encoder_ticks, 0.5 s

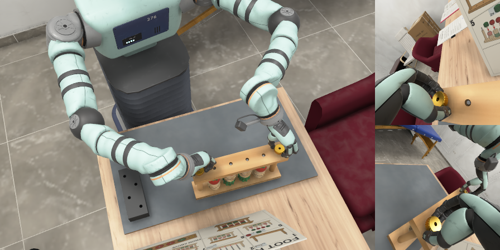R joints 91 29 -35 53 128 -111 -21, 632 -47 167, -1 1 -100, -10 99 1, 24, tips 14 21 104, 18 58 105, 4 58 105. L joints 96 50 -65 82 89 -109 113, 677 179 166, 0 0 -100, -89 -46 0, 24, tips 12 -22 105, 18 -58 105, 3 -58 105. Torso joints 153. Camera 990 -202 1077, -47 18 -86, 43 90 -5
3079,2377,1645,2646,3504,786,1812,24,14,21,104,18,58,105,4,58,105,3141,2612,1313,2978,3064,810,3338,24,12,-22,105,18,-58,105,3,-58,105,153

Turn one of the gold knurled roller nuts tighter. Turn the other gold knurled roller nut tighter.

3025,2510,1524,3040,3069,1017,2628,8,15,34,101,17,50,103,4,53,104,3011,2666,1503,2932,3192,1127,2371,7,15,-35,101,17,-47,103,3,-54,104,153
